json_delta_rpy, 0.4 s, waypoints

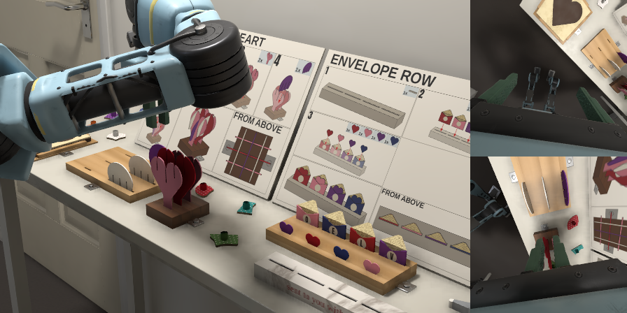R 416 -372 960, -1 -1 -100, 87 -49 0, 17. L 431 25 1129, 0 0 -100, 0 -100 0, 110. Base. Camera -748 -886 1400, 88 28 -38, 30 -95 -1

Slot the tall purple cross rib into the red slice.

{"right": {"position": {"x": 102.3, "y": 61.5, "z": -64.4}, "rotation": {"roll": 0.6, "pitch": -0.2, "yaw": 0.0}, "grip": 0.21}, "left": {"position": {"x": -0.2, "y": 0.1, "z": 0.1}}, "base": {"forward": -0.2, "left": -0.2, "turn_left": 0.0}}
